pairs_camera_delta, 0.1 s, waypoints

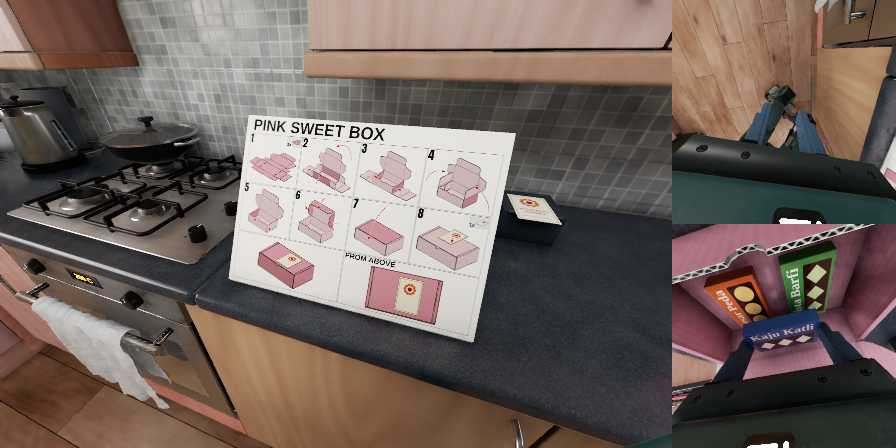R 703 165 268, 21 43 88, -92 -22 32, 90. L -347 141 191, 0 84 54, 63 -42 65, 36. Base. Camera 356, 0 -84 -55

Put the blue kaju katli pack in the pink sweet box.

R: position x=+2 y=+18 z=+17 rotation rx=+0.1 ry=+0.0 rz=+0.0 grip=-3 | L: position x=+0 y=+0 z=+0 | base forward=+0 left=+0 turn_left=+0.0
